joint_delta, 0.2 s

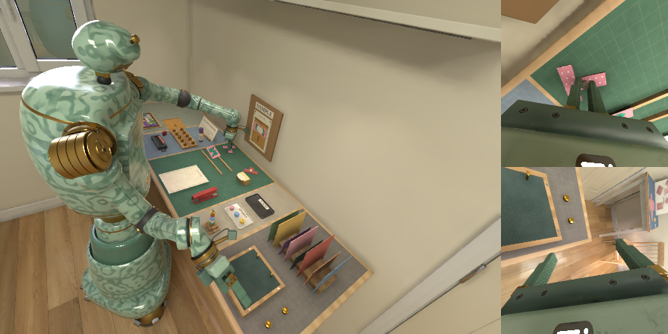R joints 25 -9 42 126 135 101 63, 436 -502 145, 56 -49 -67, 31 -63 72, 110. L joints 66 46 -69 62 100 -93 18, 551 412 16, 0 0 -100, -39 -92 0, 14. Torso joints 327. Base. Camera 327 -767 777, 25 77 -59, 97 -19 15

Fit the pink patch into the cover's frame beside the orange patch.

R500500500501500501500500 L512514501525515475520487 B500500500
